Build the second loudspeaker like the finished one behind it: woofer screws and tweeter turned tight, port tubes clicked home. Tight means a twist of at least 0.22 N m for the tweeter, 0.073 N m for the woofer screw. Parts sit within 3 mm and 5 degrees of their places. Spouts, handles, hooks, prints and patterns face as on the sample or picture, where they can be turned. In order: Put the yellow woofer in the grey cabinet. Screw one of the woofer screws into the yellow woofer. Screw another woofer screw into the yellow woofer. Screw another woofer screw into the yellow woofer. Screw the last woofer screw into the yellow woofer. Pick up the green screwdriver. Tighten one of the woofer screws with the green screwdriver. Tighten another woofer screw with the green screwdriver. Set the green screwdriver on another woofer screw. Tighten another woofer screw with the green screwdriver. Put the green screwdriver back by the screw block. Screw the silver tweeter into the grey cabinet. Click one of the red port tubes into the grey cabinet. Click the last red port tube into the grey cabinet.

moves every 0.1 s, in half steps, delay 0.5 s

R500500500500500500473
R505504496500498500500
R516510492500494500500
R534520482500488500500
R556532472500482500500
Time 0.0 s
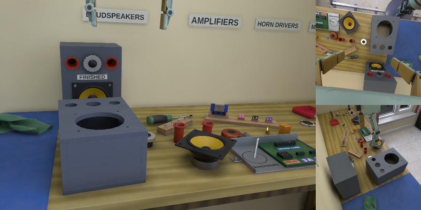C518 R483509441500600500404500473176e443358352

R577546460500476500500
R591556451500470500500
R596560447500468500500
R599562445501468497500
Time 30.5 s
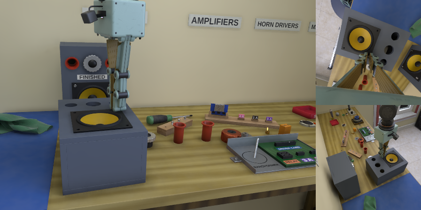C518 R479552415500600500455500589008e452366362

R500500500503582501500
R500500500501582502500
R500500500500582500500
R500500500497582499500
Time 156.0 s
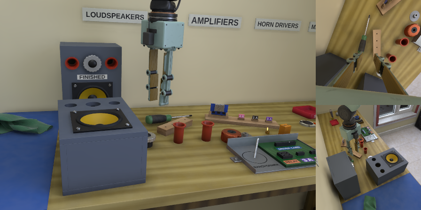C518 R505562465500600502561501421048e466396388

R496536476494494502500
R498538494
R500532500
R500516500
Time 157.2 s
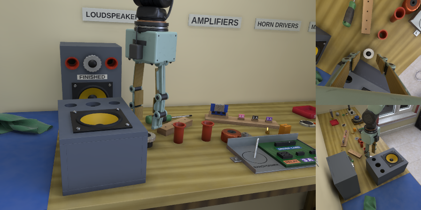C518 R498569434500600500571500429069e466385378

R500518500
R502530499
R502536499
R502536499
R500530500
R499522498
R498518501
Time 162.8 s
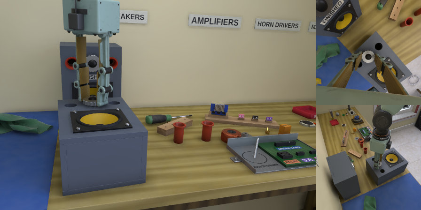C518 R461552427500600500585500448053e440367368

R500502500500582500500
R500502500500584500500
R500502500500584500500
R500502500500584500500
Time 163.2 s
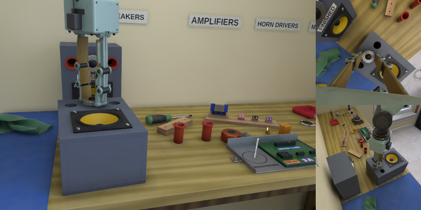C518 R461552427500600500574500432053e440367368

R500502500500584500500
R500502500500584500500
R500502500500584500500
R500502500500584500500
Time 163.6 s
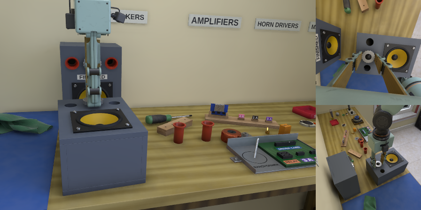C518 R461552427500600500522500403053e440367368

R500502500500586500500
R500502500500586500500
R500502500500584500500
R500502500500584500500
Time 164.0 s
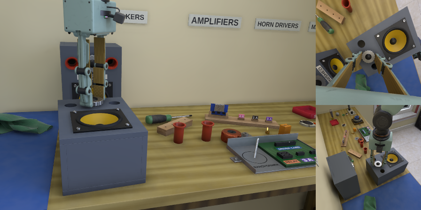C518 R461552427500600500462500408053e440367369

R500502500500584500500
R500502500500584500500
R500502500500584500500
R500502500500584500500
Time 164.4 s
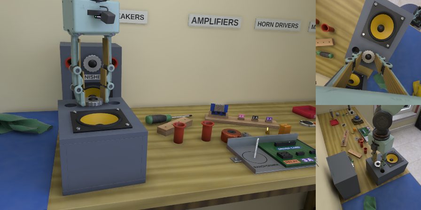C518 R461552427500600500415500448053e440367369

R500504500500584500500
R500504500500584500500
R500504500500584500500
R500504500500584500500
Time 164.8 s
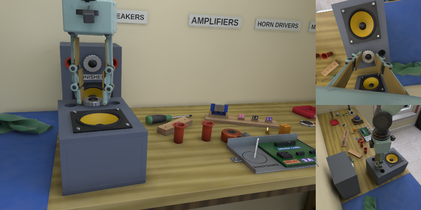C518 R461552427500600500400500507053e440368369

R500504500500584500500
R500504500500584500500
R500504500500584500500
R500504500500584500500
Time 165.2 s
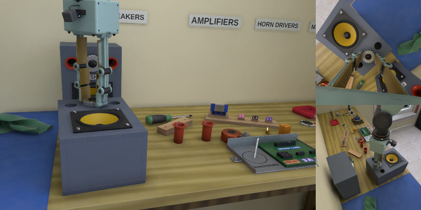C518 R461553427500600500423500564053e440368369

R500504500500584500500
R500504500500584500500
R500504500500584500500
R500504500500584500500
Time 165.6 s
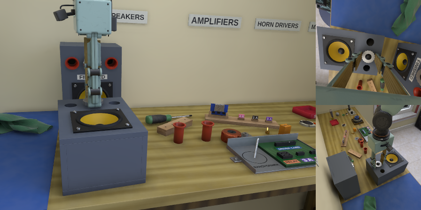C518 R461553427500600500474500597053e440368369

R500504500500584500500
R500504500500584500500
R500504500500584500500
R500504500500584500500
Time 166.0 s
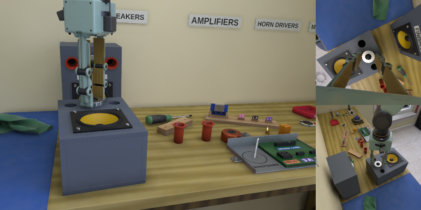C518 R461553427500600500535500594053e441368369

R500504500500584500500
R500504500500572500500
R500504500500556500500
R500504500500534500500
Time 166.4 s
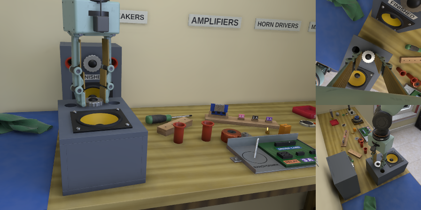C518 R461553427500600500583500556053e441368369

hold
hold
R500502500500500500508
R500502500500496500500
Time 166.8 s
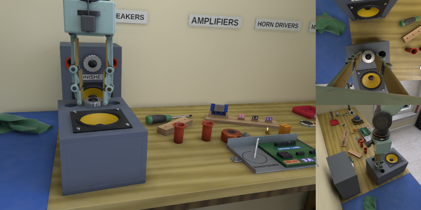C518 R461553427500600500600500504053e441368369

R500500500500480500500
R500500500500462500500
R500500500500440500500
R500500500500424500500
R500500500500418500500
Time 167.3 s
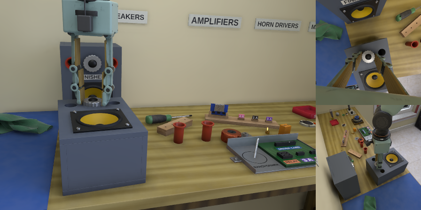C518 R461553427500600500600500493053e441368369

R500498500500418500500
R500500500500418500500
R501500502500418500500
R500500500500418500500
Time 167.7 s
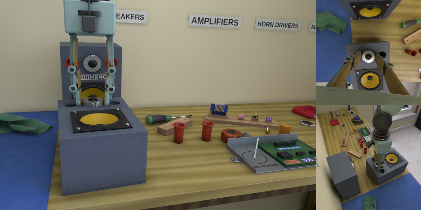C518 R461553427500600500598500520062e441368369

R500500500500418500500
R500500500500422500500
R500500500500436500500
R500500500500454500500
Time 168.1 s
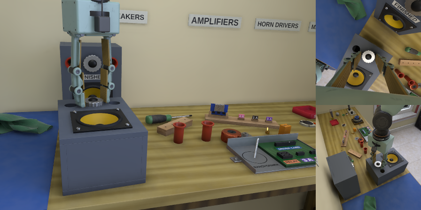C518 R461553427500600500568500573062e441368369

R500500500500476500500
hold
hold
R500500500500502500490
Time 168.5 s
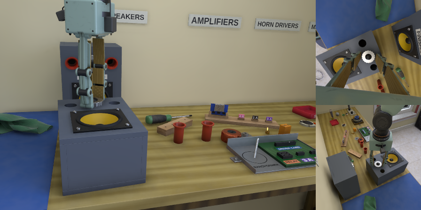C518 R461553427500600500515500599062e441368369

hold
hold
hold
hold
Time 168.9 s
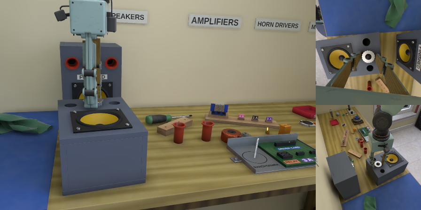C518 R461553427500600500493500600062e441368369

hold
R500502500500516500500
R500504500500534500500
R500504500500554500500
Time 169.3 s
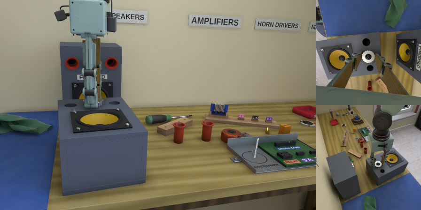C518 R461553427500600500494500600054e441368369

R500504500500568500500
R500504500500576500500
R500504500500574500500
R500504500500562500500
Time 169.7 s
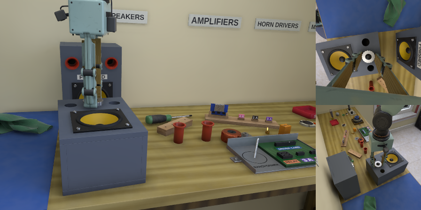C518 R461553427500600500502500600053e441368369

R498504501500546500500
R498504501500528500500
hold
hold
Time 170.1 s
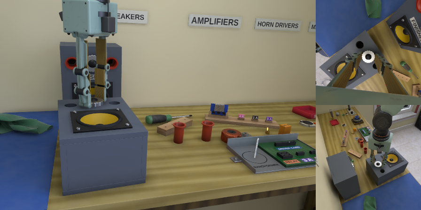C518 R461553427500600500548500588054e441368369

R502502499500516500500
R502502499500530500500
R500502500500546500500
R500502500500556500500
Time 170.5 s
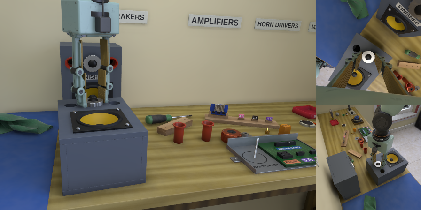C518 R460553427500600500570500572053e440368369

R500500500500552500500
R500500500500540500500
R500500500500524500500
hold
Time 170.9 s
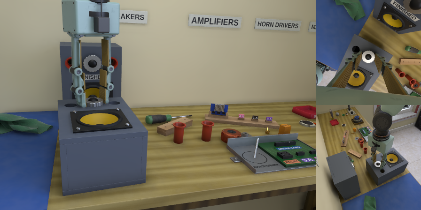C518 R461553427500600500578500562054e441368369

hold
R500500500500504500511
hold
hold
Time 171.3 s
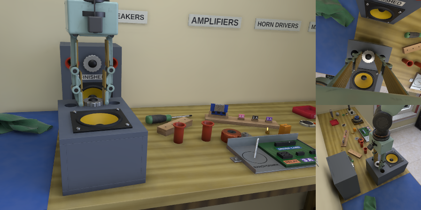C518 R461553427500600500593500536054e441368369

hold
R500498500
R500490500
R500478500500500500490
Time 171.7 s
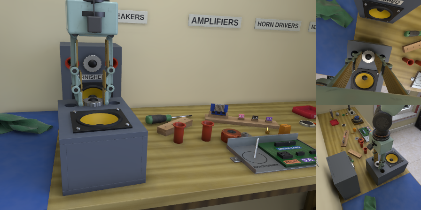C518 R461553427500600500594500534059e441368369

R500470500500496500500
R500468500500492500500
R503466501500484500500
R511466502498476501500
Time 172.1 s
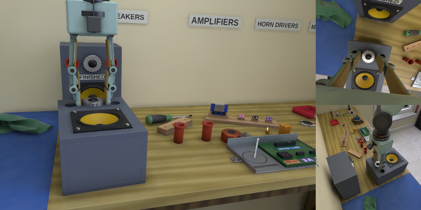C518 R461553427500600500594500533065e441368369

R535480509498464501500
R561496516500454500500
R586510520500444500500
R600516524500438500500
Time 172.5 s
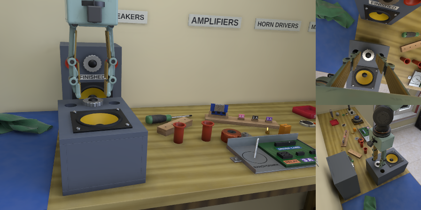C518 R461547427500600500593500537061e439365365

R610522529500434500500
R616526528501432497500
R618530528501432497500
R616532528503432497500
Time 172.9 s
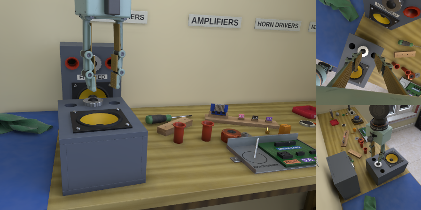C518 R470543430500600500578500562055e442364363

R610534529502434495500
R600534524502438495500
R581534520502446495500
R562532514502454495500
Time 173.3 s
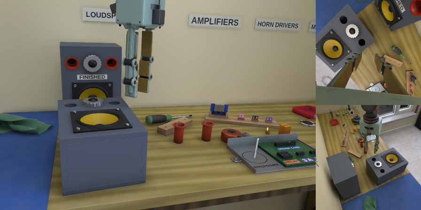C518 R493548435498600499539501592055e457372368

R538532510502464495500
R517536505502474495500
R503534501503484497500
R498528501501492497500
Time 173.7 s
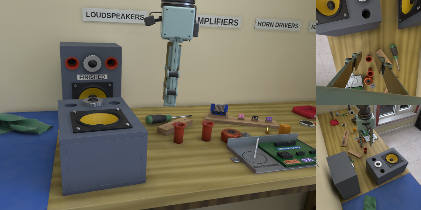C518 R516555441498600499492501600055e471383373

R500518500
hold
hold
hold
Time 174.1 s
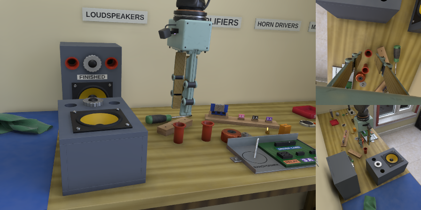C518 R523562443499600499468500595055e478390376

hold
hold
hold
hold
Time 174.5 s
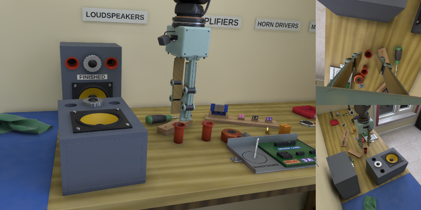C518 R523565443500600500466500594055e479393378

R500512500
R500522500
R500530500
R499530498
R499526498
R500520500
R500508500
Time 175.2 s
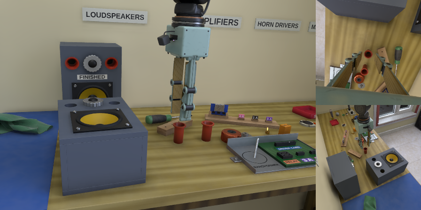C518 R522566443500600500466500594055e479393378

hold
R500500500
R500500500500500500482
hold
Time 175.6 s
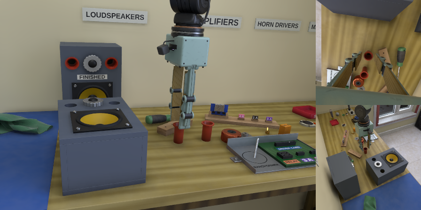C518 R522572443500600499466500594055e480396381

hold
hold
hold
hold
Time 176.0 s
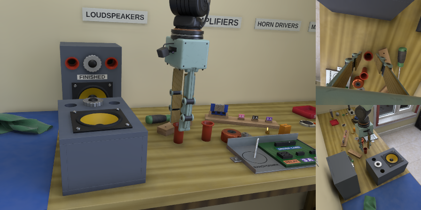C518 R522573443500600500466500594055e481397381

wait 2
R500488500
R500472500
R500446500
R498428501
R486420497
R469420492
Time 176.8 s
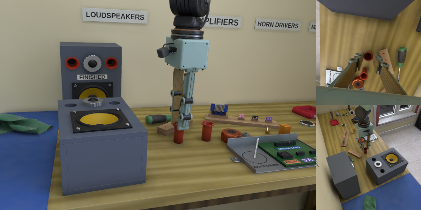C518 R522573443500600500467500594038e481397381

R439426484
R413430478
R397438473
R392446473
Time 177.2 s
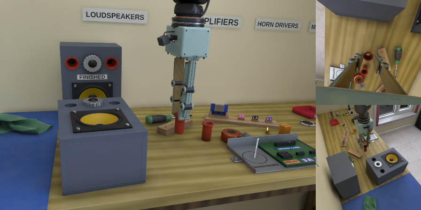C518 R522563443500600500466500594038e478391377

R389452469
R387456470
R387458470
R386462471
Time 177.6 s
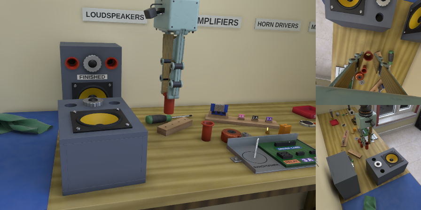C518 R510547439501600501467500594038e467377369

R385466469
R387468468
R394476472
R406486476
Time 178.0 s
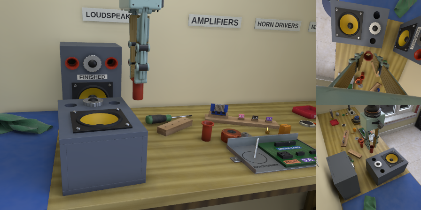C518 R487536433502600501467500594038e450365360

R430504483
R454520489
R477542495
R493556498
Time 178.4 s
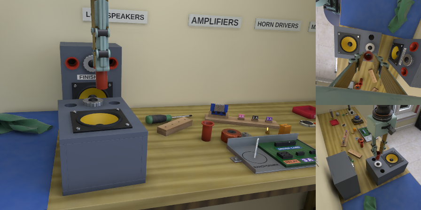C518 R463528427502600501467500594038e435356352

R501546502
R500528500
R500512500
hold
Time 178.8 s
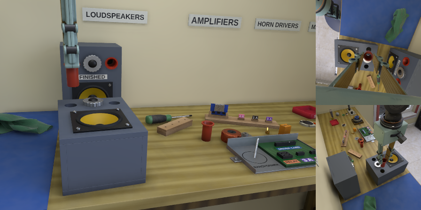C518 R448528422502600500466500594038e427353349

hold
hold
hold
hold
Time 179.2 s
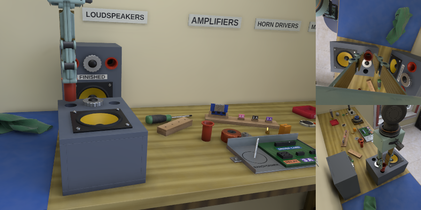C518 R447537422500600499467501594038e429357356

hold
R500512500
R500526500
R500542500
R500550500
R500550500
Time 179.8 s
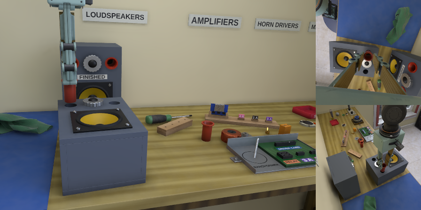C518 R447538422500600500467500594038e429357356

R501546502
R500534500
R500522500
R500510500
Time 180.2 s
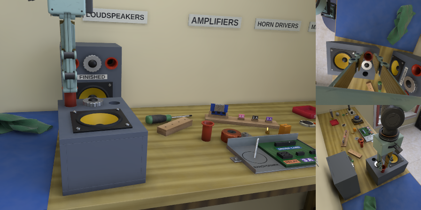C518 R447544422500600499467501594038e430360360

hold
hold
R500502500500500500509
hold
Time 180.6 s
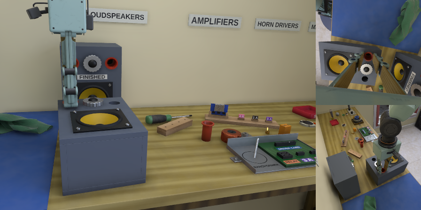C518 R447553422500600499467501594038e432365367

hold
hold
hold
hold
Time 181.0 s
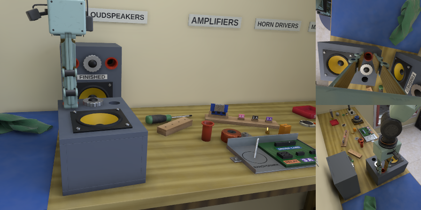C518 R447553422500600500467500594038e432365368

R500500500
R502492499
R502488499500500500474
R499490498
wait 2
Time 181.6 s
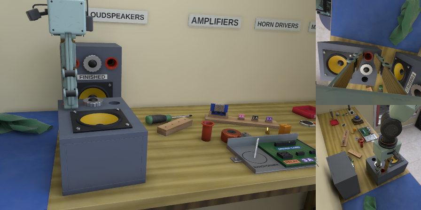C518 R447553422500600500467500594048e432365368

R500504500
R500508500
R500514500
R500520500
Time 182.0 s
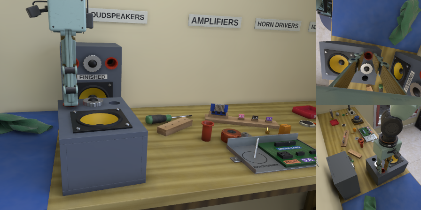C518 R447551422500600500467500594032e432364366

R500528500
R500538500
R500544500
hold
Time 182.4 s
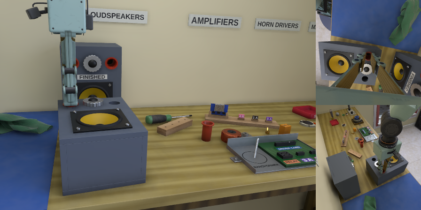C518 R447553422500600500467500594022e432365367

R501502502
hold
R501504502
hold
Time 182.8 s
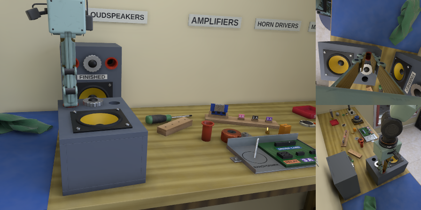C518 R447553422500600500467500594022e432365368

hold
R501504502
R501506502
R501502502
